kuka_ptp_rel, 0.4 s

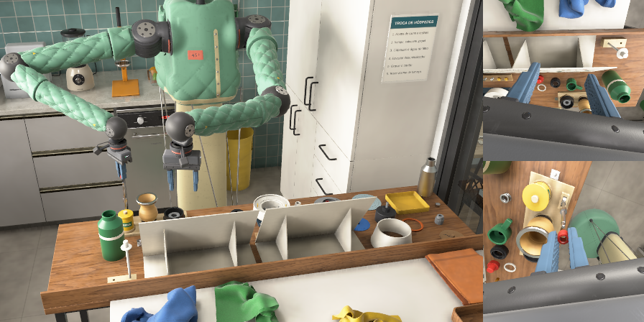R joints 51 83 -83 135 63 -71 116, 451 -409 1034, 0 1 -100, -87 -50 0, 15. L joints 76 -3 -67 57 65 -101 39, 918 -211 1233, 0 0 -100, -27 -96 0, 64. Torso joints 934. Base. Camera 2303 -352 2081, -85 20 -48, 23 97 1

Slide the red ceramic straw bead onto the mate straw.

R: PTP_REL {A1 -1.10, A2 -0.91, A3 -0.55, A4 -1.14, A5 -1.20, A6 0.54, A7 -0.32}
R: GRIP(9.8)
L: PTP_REL {A1 0.01, A2 -0.06, A3 -0.02, A4 -0.12, A5 -0.01, A6 0.03, A7 -0.05}
